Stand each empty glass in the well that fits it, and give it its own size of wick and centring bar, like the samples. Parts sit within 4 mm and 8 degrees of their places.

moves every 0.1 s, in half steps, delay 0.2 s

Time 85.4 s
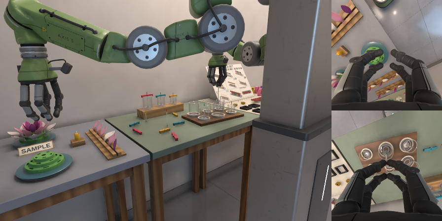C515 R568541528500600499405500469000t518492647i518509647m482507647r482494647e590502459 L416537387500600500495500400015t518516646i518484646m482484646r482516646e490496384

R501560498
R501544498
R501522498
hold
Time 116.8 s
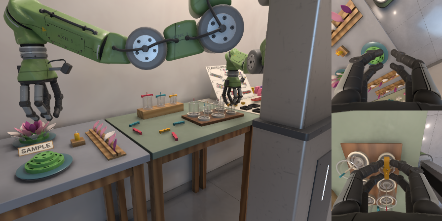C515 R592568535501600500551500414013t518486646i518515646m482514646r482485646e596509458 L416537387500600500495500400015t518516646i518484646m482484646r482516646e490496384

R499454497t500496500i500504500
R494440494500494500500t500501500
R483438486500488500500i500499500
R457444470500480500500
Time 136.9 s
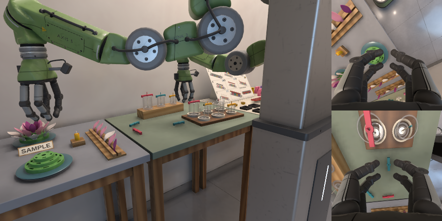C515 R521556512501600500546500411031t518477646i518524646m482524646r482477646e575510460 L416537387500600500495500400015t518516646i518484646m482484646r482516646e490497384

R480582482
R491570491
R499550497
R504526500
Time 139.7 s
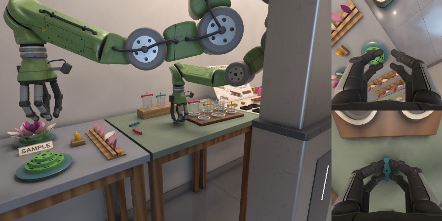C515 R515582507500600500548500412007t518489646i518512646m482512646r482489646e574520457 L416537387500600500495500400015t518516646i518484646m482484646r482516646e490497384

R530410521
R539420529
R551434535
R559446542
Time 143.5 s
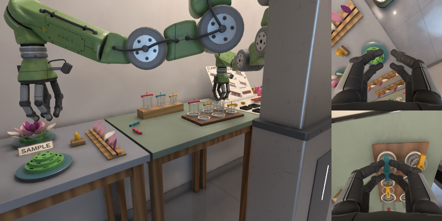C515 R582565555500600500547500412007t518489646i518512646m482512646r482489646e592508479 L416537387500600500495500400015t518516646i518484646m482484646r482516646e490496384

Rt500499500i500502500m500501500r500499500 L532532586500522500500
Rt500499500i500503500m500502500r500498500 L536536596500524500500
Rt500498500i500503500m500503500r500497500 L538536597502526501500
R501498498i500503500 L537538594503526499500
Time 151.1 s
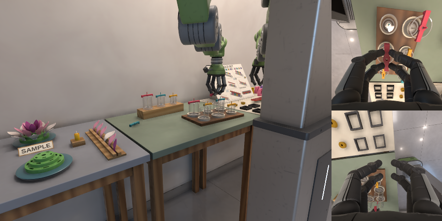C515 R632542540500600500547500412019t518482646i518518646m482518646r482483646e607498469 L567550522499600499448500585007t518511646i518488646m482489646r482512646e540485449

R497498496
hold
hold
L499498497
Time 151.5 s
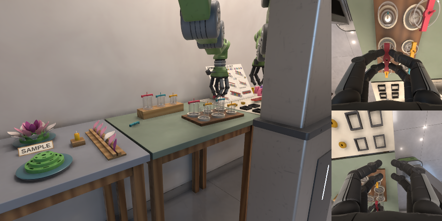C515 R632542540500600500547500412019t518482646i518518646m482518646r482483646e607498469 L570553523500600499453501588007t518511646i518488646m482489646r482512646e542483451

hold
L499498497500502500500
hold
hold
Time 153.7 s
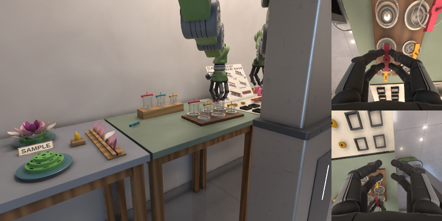C515 R632542540500600500547500412019t518482646i518518646m482518646r482483646e607498469 L570559523500600500453500588007t518511646i518488646m482489646r482512646e542485452

hold
L499500497t500493498i500510496m500511496r500489496
Lt500498499i500504499m500504499r500496499
Lt500501500i500499500m500499500r500501500
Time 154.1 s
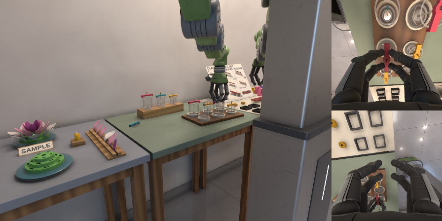C515 R632542540500600500547500412019t518482646i518518646m482518646r482483646e607498469 L570561523500600500453500588007t518511646i518488646m482489646r482512646e542486452

Li500499500m500499500r500501500
Lt500502500i500498500m500499500r500502500
Lt500502500i500498500m500498500r500503500
Lt500506500i500495500m500494500r500506500
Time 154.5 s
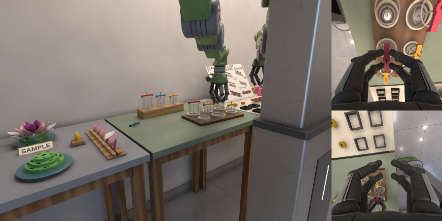C515 R632542540500600500547500412019t518482646i518518646m482518646r482483646e607498469 L570561523500600500453500588010t518513646i518486647m482487647r482513646e542485452

L498492495t500509500i500492500m500490500r500511500
L498474495i500492500r500508500
L496456495
L483448493500498500500
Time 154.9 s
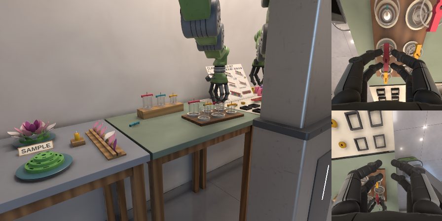C515 R632542540500600500547500412019t518482646i518518646m482518646r482483646e607498469 L570561523500600500453500588021t518519646i518482647m482482647r482519646e542486452

L464452491498496499500t500501500
L433468488498492499500
L406484484500490500500
L393502482499488502500
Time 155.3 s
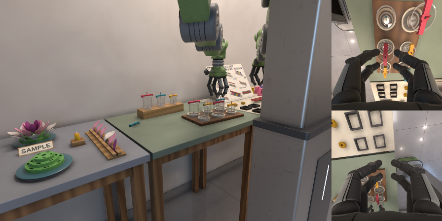C515 R632542540500600500547500412019t518482646i518518646m482518646r482483646e607498469 L568553523500600500452500588030t518523646i518477647m482476647r482523646e540486450

L392512481499488502500
L392518481499488502500
L393520482500488500500
L394520485500490500500
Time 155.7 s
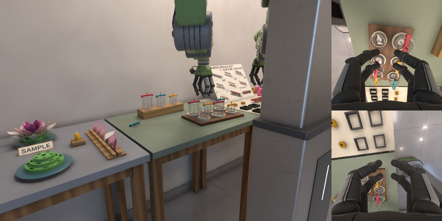C515 R632542540500600500547500412019t518482646i518518646m482518646r482483646e607498469 L546551520500600500444500583031t518523646i518476647m482476647r482523646e529492444

L392522484499490502500
L393524482499488502500
L395522483500488500500
L395522483500488500500
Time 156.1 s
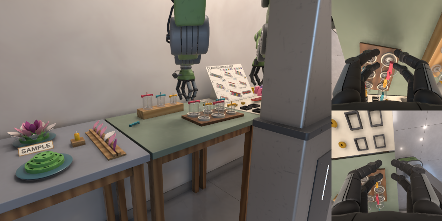C515 R632542540500600500547500412019t518482646i518518646m482518646r482483646e607498469 L523555518501600500438500579031t518523646i518476647m482476647r482523646e518497440

L395520483499488502500
L393522482499488502500
L393522482500488500500
L394522485502488501500
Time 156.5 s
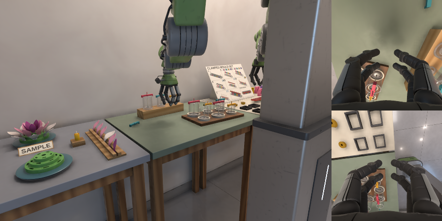C515 R632542540500600500547500412019t518482646i518518646m482518646r482483646e607498469 L501560515501600500431501573031t518523646i518476647m482476647r482523646e509500438

L394524485501490503500
L395526483501490503500
L398528482502488501500
L406534484500488500500
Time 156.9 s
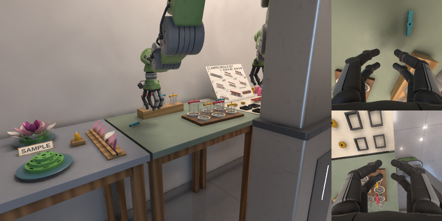C515 R632542540500600500547500412019t518482646i518518646m482518646r482483646e607498469 L478566512501600500425501567031t518523646i518476647m482476647r482523646e499501438

L420538488500490500500
L448538491502494501500
L474534493501496503500
L491518495501498503500
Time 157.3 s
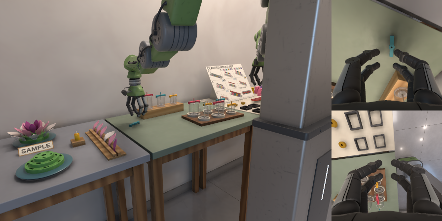C515 R632542540500600500547500412019t518482646i518518646m482518646r482483646e607498469 L458573510501600499420501561031t518523646i518476647m482476647r482523646e489499440

L499504497
hold
hold
hold
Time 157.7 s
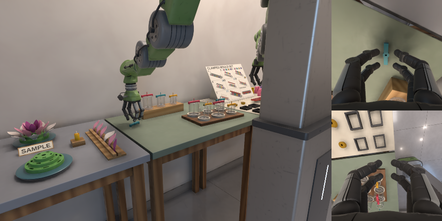C515 R632542540500600500547500412019t518482646i518518646m482518646r482483646e607498469 L455578509500600500419500559031t518523646i518476647m482476647r482523646e487499441

hold
hold
L502512497t500498500i500503500m500503500r500498500
L502526497t500496500i500505500m500506500r500496500
L500528496t500496500i500505500r500496500
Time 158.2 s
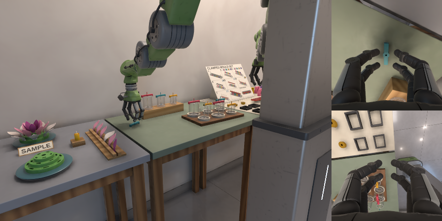C515 R632542540500600500547500412019t518482646i518518646m482518646r482483646e607498469 L455578509500600500419500559031t518523646i518476647m482476647r482523646e487499441

L499520497t500496500i500505500m500506500r500496500
L500512496t500496500i500505500m500506500r500496500
Lt500496500i500505500m500506500r500496500
Lt500496500i500505500m500506500r500496500
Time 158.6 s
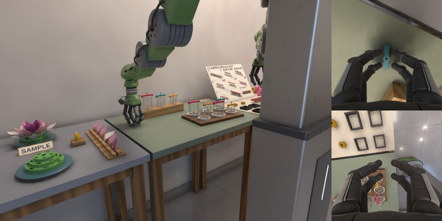C515 R632542540500600500547500412019t518482646i518518646m482518646r482483646e607498469 L455583509500600500419500559021t518519646i518482647m482482647r482519646e487499442

Lt500496500i500505500m500506500r500496500
Lt500496500i500505500m500506500r500496500
Lt500501500i500503500m500501499r500501500
Lt500497499i500506498m500507497r500494498
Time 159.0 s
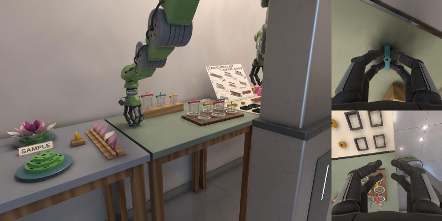C515 R632542540500600500547500412019t518482646i518518646m482518646r482483646e607498469 L455584509500600500419500559011t518514646i518487647m482489647r482515647e487499442

Lt500492497i500511495m500512494r500488495
Lt500489495i500514493m500515493r500484493
hold
hold
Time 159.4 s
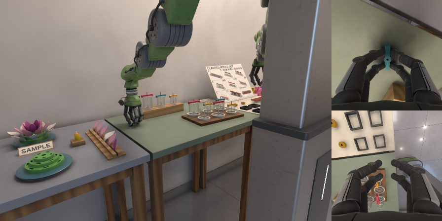C515 R632542540500600500547500412019t518482646i518518646m482518646r482483646e607498469 L455584509500600500419500559008t518513647i518489647m482490647r482514646e487499442

Lt500491496
L504496497
L517484498500502500500
L535472499500504500500
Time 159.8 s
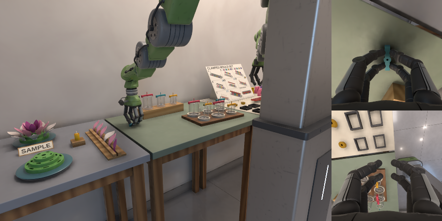C515 R632542540500600500547500412019t518482646i518518646m482518646r482483646e607498469 L455584509500600500419500559007t518513646i518490646m482491646r482514646e487499442

L563464498500508500500
L588462498500514500500
L602462497500516500500
L606464499501516498500
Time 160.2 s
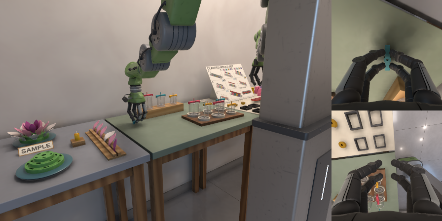C515 R632542540500600500547500412019t518482646i518518646m482518646r482483646e607498469 L460580509500600500420500561007t518513646i518490646m482491646r482514646e492502439

L605466501499516497500
L603466500498516499500
L603466500498516499500
L605466501501514498500
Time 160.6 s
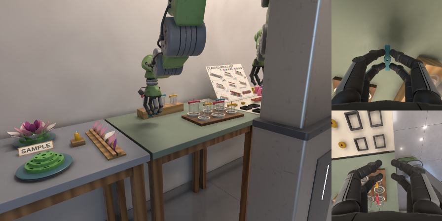C515 R632542540500600500547500412019t518482646i518518646m482518646r482483646e607498469 L484571509500600501429499570007t518513646i518490646m482491646r482514646e503506434

L605466501501514498500
L606466499500516500500
L604466498498516499500
L605466501498516499500
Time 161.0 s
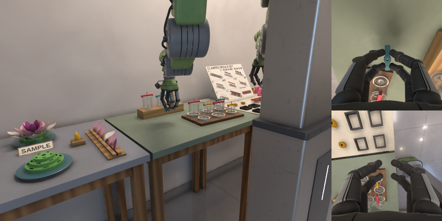C515 R632542540500600500547500412019t518482646i518518646m482518646r482483646e607498469 L504565510500600501436499577007t518513646i518490646m482491646r482514646e512506432

L605468501498516499500
L603470500501516498500
L597476499501514498500
L585484499501512498500
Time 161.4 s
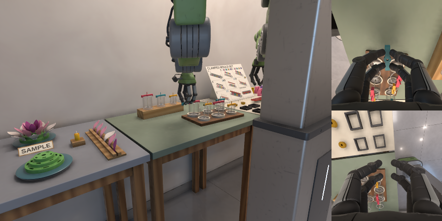C515 R632542540500600500547500412019t518482646i518518646m482518646r482483646e607498469 L526558510499600500445500584007t518513646i518490646m482491646r482514646e521503434

L558498498500508500500
L533510498500504500500
L513510498
hold
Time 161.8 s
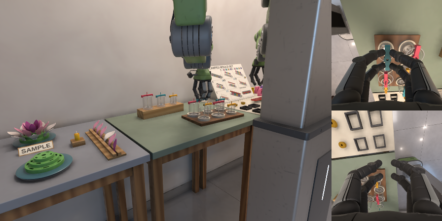C515 R632542540500600500547500412019t518482646i518518646m482518646r482483646e607498469 L546555510499600500454499589007t518513646i518490646m482491646r482514646e528501435

L499500497501500498500
hold
L499498497
hold
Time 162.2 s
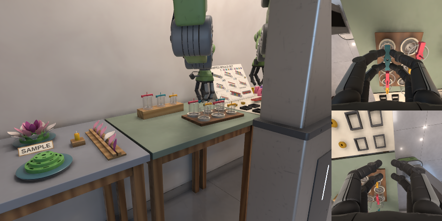C515 R632542540500600500547500412019t518482646i518518646m482518646r482483646e607498469 L548556510500600500455500589007t518513646i518490646m482491646r482514646e529501436

L499500497
L499508497
L500514500
L500516500
L499518497500500500500
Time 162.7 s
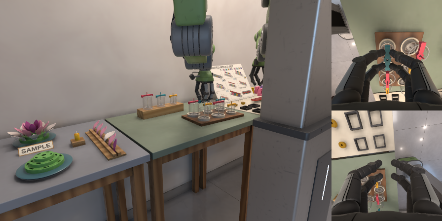C515 R632542540500600500547500412019t518482646i518518646m482518646r482483646e607498469 L548557510500600500455500589007t518513646i518490646m482491646r482514646e529501436

L500520496
L499518497
L499516497
L499516497
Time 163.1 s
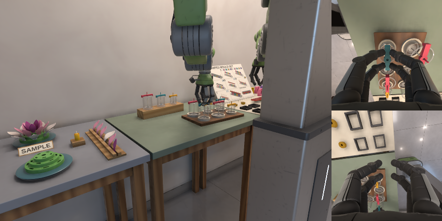C515 R632542540500600500547500412019t518482646i518518646m482518646r482483646e607498469 L548561511500600500455500589007t518513646i518490646m482491646r482514646e529502436

hold
hold
L499498497
hold
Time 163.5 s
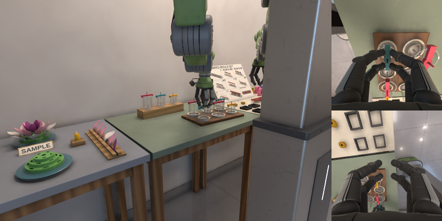C515 R632542540500600500547500412019t518482646i518518646m482518646r482483646e607498469 L548565511500600500455500589007t518513646i518490646m482491646r482514646e529504436

Lt500493497i500510495m500511495r500489496
Lt500498499i500504499m500504499r500496499
L499500497t500501500i500499500m500499500r500501500
Lt500501500i500499500m500499500r500501500
Lt500502500i500498500m500498500r500501500
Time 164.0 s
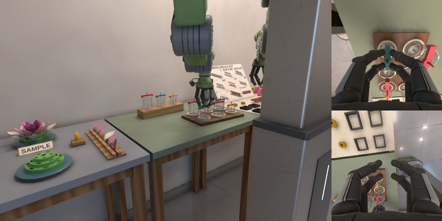C515 R632542540500600500547500412019t518482646i518518646m482518646r482483646e607498469 L548565511500600500455500589008t518513646i518489646m482490647r482514646e529504436

Lt500502500i500498500m500497500r500502500
Lt500505500i500492500m500492500r500506500
L499498497t500511500i500487500m500482500r500513500
L499494497t500515500i500479499m500475499r500521499
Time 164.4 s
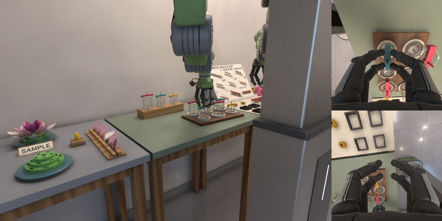C515 R632542540500600500547500412019t518482646i518518646m482518646r482483646e607498469 L548565511500600500455500589012t518516646i518487646m482489646r482516646e529504436

L499478497t500512501i500484500m500476499r500518500
L497460496t500507500i500491500m500490500r500507500
L485458490i500498500m500501500r500499500
L466466483m500505501
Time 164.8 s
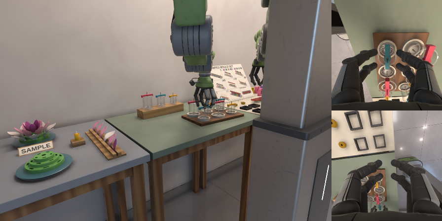C515 R632542540500600500547500412019t518482646i518518646m482518646r482483646e607498469 L548563511500600500455500589045t518530647i518469646m482466646r482534646e529503436

L441472474
L420472467
L408474460
L406476459
